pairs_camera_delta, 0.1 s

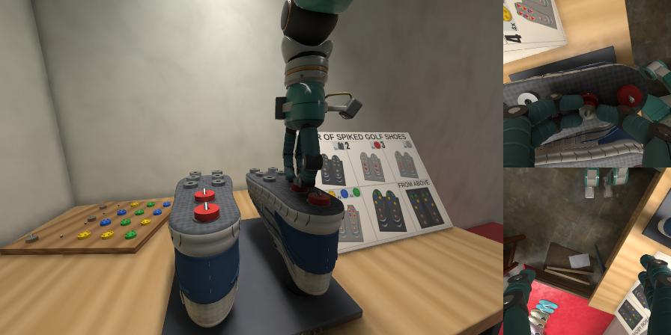R 325 -89 -5, 0 98 19, -69 -14 71, 126, tips 0 -75 146, 12 74 147, -12 74 147. L 78 26 272, 0 98 19, -4 19 -98, 14, tips 0 19 130, 12 -12 131, -12 -12 131. Base. Head 46 11. Camera 258, 0 -98 -19

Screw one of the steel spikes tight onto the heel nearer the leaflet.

L: rotation rx=+0.0 ry=+3.4 rz=+0.7 grip=-5 thumb thumb_x=+0 thumb_y=+0 thumb_z=+0 index index_x=+0 index_y=+5 index_z=+0 middle middle_x=+0 middle_y=+5 middle_z=+0
